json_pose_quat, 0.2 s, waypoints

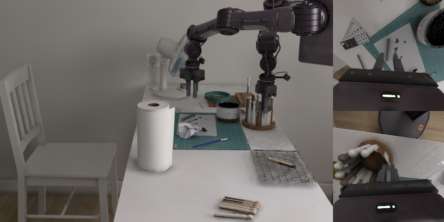R 278 45 91, 0 1 -100, -74 67 0, 12. L 620 107 116, 0 0 -100, -100 3 0, 26. Base. Camera -503 1811 687, 57 -76 -31, -80 -60 0
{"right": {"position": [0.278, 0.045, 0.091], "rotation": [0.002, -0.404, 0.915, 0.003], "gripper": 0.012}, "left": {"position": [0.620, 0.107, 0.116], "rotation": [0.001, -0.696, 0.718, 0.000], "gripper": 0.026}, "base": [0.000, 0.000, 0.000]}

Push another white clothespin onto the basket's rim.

{"right": {"position": [0.278, 0.044, 0.078], "rotation": [0.001, -0.400, 0.916, -0.001], "gripper": 0.000}, "left": {"position": [0.621, 0.107, 0.116], "rotation": [-0.003, -0.696, 0.718, -0.001]}}
